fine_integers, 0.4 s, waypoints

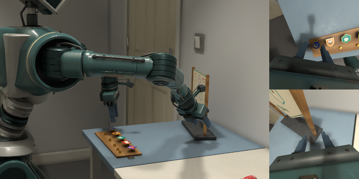R 651 -153 78, 68 28 -67, 38 -92 1, 50. L 375 80 77, 17 5 -98, -57 -81 -14, 47. Base. Camera -292 -1390 522, 45 87 -20, 89 -46 1
65114,-15269,7839,-26923,-5379,-11893,4969,37498,8035,7712,-28937,9235,-2228,4669,0,0,0

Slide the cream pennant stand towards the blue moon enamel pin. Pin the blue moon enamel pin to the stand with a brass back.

65229,-15256,7798,-26926,-5362,-11895,4969,36803,8150,6272,-31219,4072,-179,4669,-24,4,0
